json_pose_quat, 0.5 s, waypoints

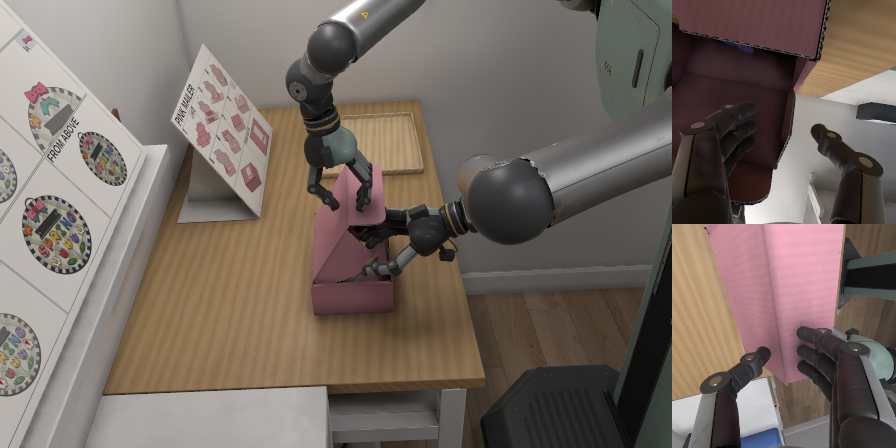R 591 19 214, -21 4 -98, -98 4 21, 30, tips 0 -25 145, 23 23 147, 0 23 147, -23 23 146. L 555 82 141, 90 -6 -43, 1 99 -12, 63, tips 0 41 145, 23 -40 147, 0 -39 147, -23 -42 146. Base. Camera 573 989 890, 3 -80 -60, -100 0 -6
{"right": {"position": [0.591, 0.019, 0.214], "rotation": [0.061, 0.689, -0.717, -0.089], "gripper": 0.030, "thumb": [0.000, -0.025, 0.145], "index": [0.023, 0.023, 0.147], "middle": [0.000, 0.023, 0.147], "ring": [-0.023, 0.023, 0.146]}, "left": {"position": [0.555, 0.082, 0.141], "rotation": [0.530, -0.029, 0.846, -0.052], "gripper": 0.063, "thumb": [0.000, 0.041, 0.145], "index": [0.023, -0.040, 0.147], "middle": [0.000, -0.039, 0.147], "ring": [-0.023, -0.042, 0.146]}, "base": [0.000, 0.000, 0.000]}

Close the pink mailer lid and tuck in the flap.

{"right": {"position": [0.591, 0.018, 0.213], "rotation": [0.059, 0.689, -0.717, -0.089], "index": [0.023, 0.024, 0.147]}, "left": {"position": [0.534, 0.104, 0.154], "rotation": [0.443, 0.062, 0.891, -0.079], "ring": [-0.023, -0.040, 0.146]}}
